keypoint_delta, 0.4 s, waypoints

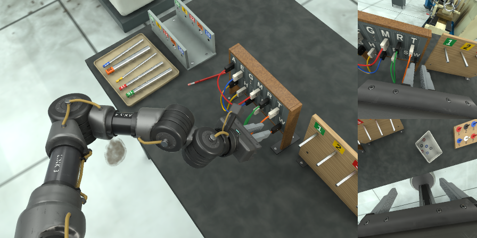R 184 645 50, 0 100 0, 49 0 -87, 110. L 107 856 455, 70 55 45, 54 0 -84, 16. Base. Camera 1037, -11 86 51, 99 12 0

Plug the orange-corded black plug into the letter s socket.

R500500500 L542555532500499501500499501 B500500500
